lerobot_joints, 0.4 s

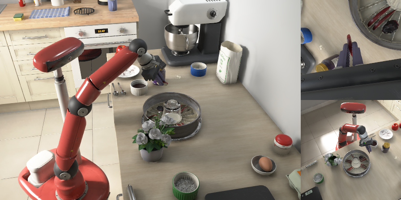R joints -44 13 16 45 -3 93 51, 342 417 1016, 25 43 -87, 17 -90 -40, 8. Torso joints 194. Camera 952 -533 1706, -47 67 -58, 82 57 -1
{"j1.pos": -44.3, "j2.pos": 13.0, "j3.pos": 15.9, "j4.pos": 44.7, "j5.pos": -2.9, "j6.pos": 92.6, "j7.pos": 51.0, "grip.pos": 8, "t1.pos": 194.2}

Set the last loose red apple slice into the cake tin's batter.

{"j1.pos": -39.9, "j2.pos": 10.3, "j3.pos": 13.6, "j4.pos": 44.3, "j5.pos": -9.1, "j6.pos": 103.8, "j7.pos": 33.9, "grip.pos": 7, "t1.pos": 194.2}
